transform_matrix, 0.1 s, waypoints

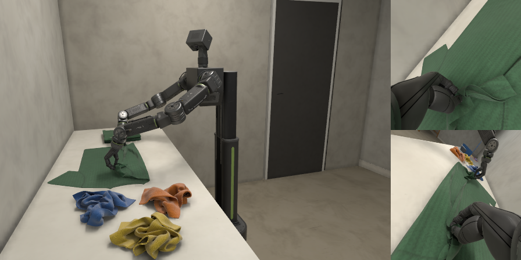R 570 -194 835, 0 0 -100, 17 98 0, 0, tips 13 43 100, 18 51 106, 2 50 106, -11 43 102, -23 45 92. L 636 249 841, -24 4 -97, -95 20 24, 0, tips 17 -42 101, 18 -53 106, 4 -45 104, -10 -43 102, -24 -44 92. Base. Camera 606 1675 1372, -27 -93 -24, -96 29 -2
right matrix: -0.985 0.174 -0.004 0.570 0.174 0.985 -0.002 -0.194 0.003 -0.002 -1.000 0.835; gripper: 0.000; thumb: 0.013 0.043 0.100; index: 0.018 0.051 0.106; middle: 0.002 0.050 0.106; ring: -0.011 0.043 0.102; little: -0.023 0.045 0.092
left matrix: -0.208 -0.949 -0.237 0.636 -0.978 0.204 0.044 0.249 0.006 0.241 -0.970 0.841; gripper: 0.000; thumb: 0.017 -0.042 0.101; index: 0.018 -0.053 0.106; middle: 0.004 -0.045 0.104; ring: -0.010 -0.043 0.102; little: -0.024 -0.044 0.092
base: 0.000 0.000 0.000

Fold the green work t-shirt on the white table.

right matrix: -0.984 0.177 0.002 0.570 0.177 0.984 0.002 -0.195 -0.001 0.002 -1.000 0.831; thumb: 0.018 0.069 0.082; index: 0.016 0.026 0.094; middle: 0.004 0.037 0.100
left matrix: -0.208 -0.950 -0.233 0.637 -0.978 0.203 0.047 0.249 0.003 0.238 -0.971 0.833; thumb: 0.018 -0.070 0.081; index: 0.016 -0.025 0.093; middle: 0.004 -0.037 0.099; ring: -0.010 -0.044 0.102; little: -0.023 -0.045 0.092
